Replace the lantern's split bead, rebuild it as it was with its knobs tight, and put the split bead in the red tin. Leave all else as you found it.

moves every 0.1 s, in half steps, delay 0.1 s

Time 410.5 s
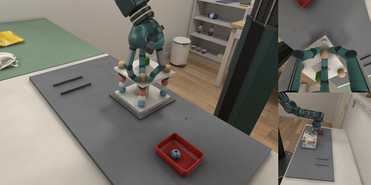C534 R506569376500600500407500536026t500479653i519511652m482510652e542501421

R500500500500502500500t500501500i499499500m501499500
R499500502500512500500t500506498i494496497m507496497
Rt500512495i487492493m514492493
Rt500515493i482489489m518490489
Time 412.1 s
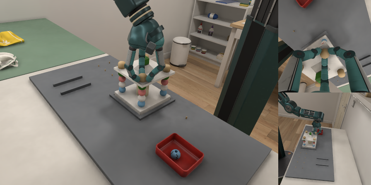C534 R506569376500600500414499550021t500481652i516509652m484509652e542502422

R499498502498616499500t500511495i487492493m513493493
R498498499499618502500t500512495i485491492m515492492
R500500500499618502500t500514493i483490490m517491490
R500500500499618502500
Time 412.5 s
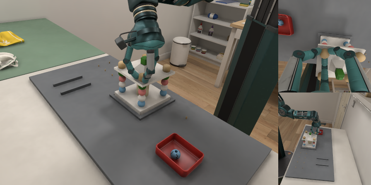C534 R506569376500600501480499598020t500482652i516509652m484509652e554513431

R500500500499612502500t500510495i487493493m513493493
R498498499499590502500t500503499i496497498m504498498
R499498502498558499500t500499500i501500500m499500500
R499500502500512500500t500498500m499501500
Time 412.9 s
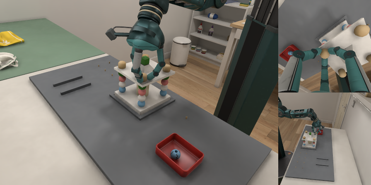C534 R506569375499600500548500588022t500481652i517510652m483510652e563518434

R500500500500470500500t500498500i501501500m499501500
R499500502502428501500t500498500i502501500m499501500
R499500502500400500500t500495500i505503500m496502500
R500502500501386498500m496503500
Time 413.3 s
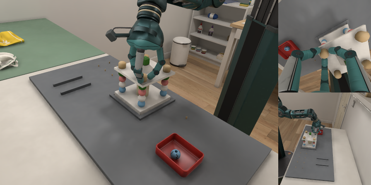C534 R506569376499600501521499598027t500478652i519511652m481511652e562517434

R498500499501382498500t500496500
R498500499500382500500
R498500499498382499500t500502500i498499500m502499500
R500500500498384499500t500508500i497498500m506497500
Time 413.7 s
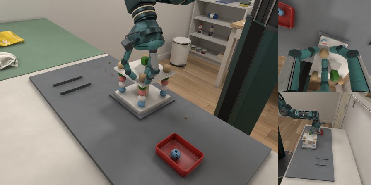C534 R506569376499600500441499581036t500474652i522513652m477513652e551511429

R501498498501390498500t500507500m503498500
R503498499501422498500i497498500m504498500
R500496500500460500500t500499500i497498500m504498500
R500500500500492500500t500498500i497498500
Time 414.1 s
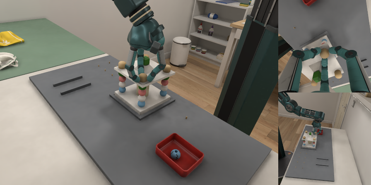C534 R506569376500600500404500528025t500480652i519511652m482511652e541500421

R500500500500516500500i496498500m499500500
R499500502500558500500t500504499i497498499m504498498
R499502502500594500500t500510496i491495495m511494494
R502500501500614500500t500515494i485491491m517490491
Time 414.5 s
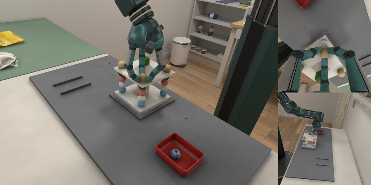C534 R506569376500600500414500551023t500479652i516510652m483510652e542502422

R500500500499618502500t500516493i483490490m518490490
R500500500499618502500t500515493
R498500499500616500500
R498500499500618500500t500510496i489494495m511494495
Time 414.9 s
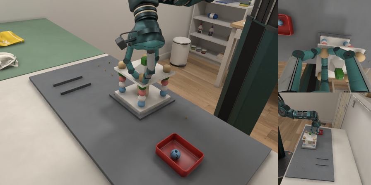C534 R506569376500600501479499598020t500480652i516509651m485509651e554513431

R498500499499614502500t500508497i492495496m508495496
R498498499499590502500t500503499i497498499m503498499
R498500499499558502500t500499500i500500499m500500499
R500500500500514500500t500498500i501501500m500500499
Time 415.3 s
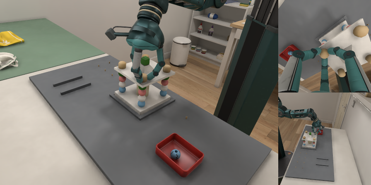C534 R506569376500600501548500588022t500480652i516509652m483510652e563518434

R502502501500474500500t500497500i502501500m500500499
R500502500500448500500t500497500i502501500m499500500
R500502500500436500500t500502501i499500501m499501501
R500500500500432500500t500504501i497498501
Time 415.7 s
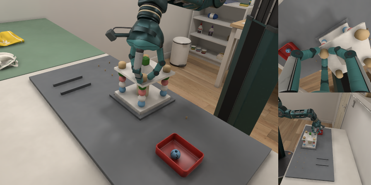C534 R506569376499600500530500595027t500477652i518510652m481511652e563517435

R500500500500434500500t500505500
R500498500499452497500t500504498i496498498m505497498
R500500500499472497500t500508496i490494494m512493495
R502500501500494500500t500510495i487492492m514492493
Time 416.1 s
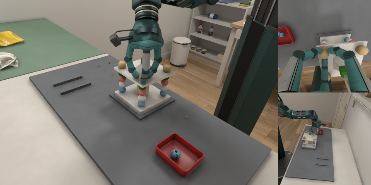C534 R506569376500600500491500600023t500480653i516509653m482510652e557515433

R503498499500512500500i488493493m512493494
R503498499500526500500t500510495i488493493m512493494
R500498500500532500500
R500498500500524500500t500512494i486492492m514492493
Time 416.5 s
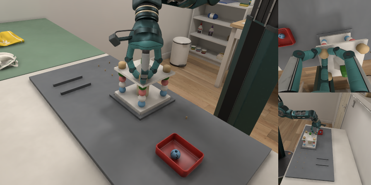C534 R506569376500600500500500600020t500481652i515509652m483510652e558515433

Rt500514493i485491491m515491491
Ri484490491m516491491
hold
R500498500499508502500t500514493
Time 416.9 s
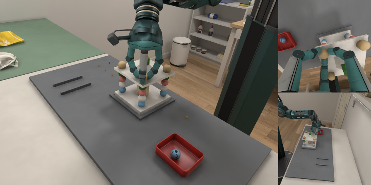C534 R506569376500600500507500600020t500481652i515509651m484509651e559516434

R500498500500546500500
R500498500500582500500
R501498498499566502500
R499498497499528502500i485490491m516490491
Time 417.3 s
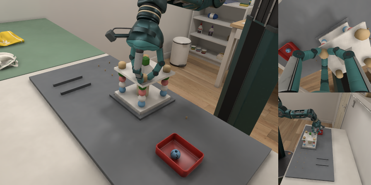C534 R506569376500600500542500591020t500481652i515508651m484509651e562517434

R498498499i485490490
R498498499500502500500i485489490m516490491
Ri485489491m516490491
Rt500511495i489492493m512492493
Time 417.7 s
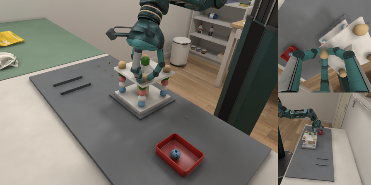C534 R506569376499600500547500588020t500481652i515508651m484509652e564518435

R498498499500498500500t500504498i496497498m504497498
R498496499501494498500t500499500i501500500m499500500
R498492499t500499500
R500486500t500498500i501501500m499501500
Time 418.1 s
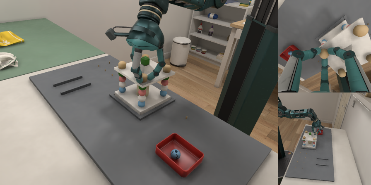C534 R506569376500600500544500590023t500480652i516509652m482511652e563518434

R502474501500500500500t500497500i502501500m499501500
R504462502t500494500i506503500m496502500
R511450510t500495500i507504500m495503500
R520440518t500496500
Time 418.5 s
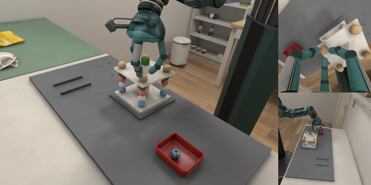C534 R506562376500600500544500590031t500475652i519511652m479512652e563517434

R528428524
R532420526
R533424524
R528436520
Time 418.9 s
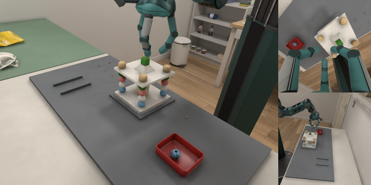C534 R512547381499600500544500590038t500472652i524514652m476514652e564518435

R520454514
R511472510
R505488504
hold
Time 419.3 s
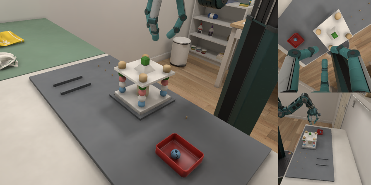C534 R516539383500600500544500590038t500472652i524514652m476514652e564518435

R500498500
hold
hold
hold
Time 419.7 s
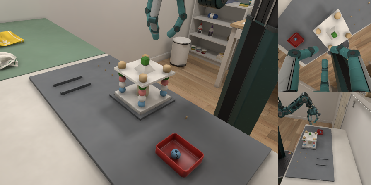C534 R516538383500600500544500590038t500472652i524514652m476514652e564518435

hold
hold
hold
hold
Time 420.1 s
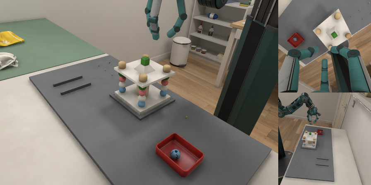C534 R516538383500600500544500590038t500472652i524514652m476514652e564518435

done
